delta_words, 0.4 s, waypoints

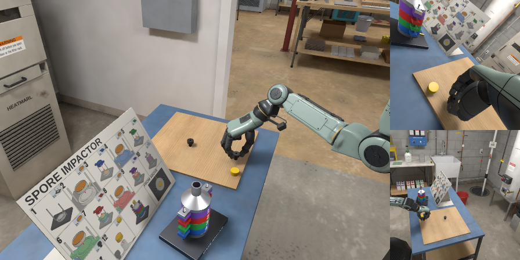R 175 667 824, 0 100 1, -100 0 -2, 17, tips 20 39 148, 31 75 150, 8 75 149, -13 49 73. Base. Camera 1520, 2 57 82, 100 -3 0

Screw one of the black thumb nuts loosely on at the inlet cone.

R left 29 up 36 near 61 cw 11 close 15t502523492i498488496m499490496r500502496 B499500500
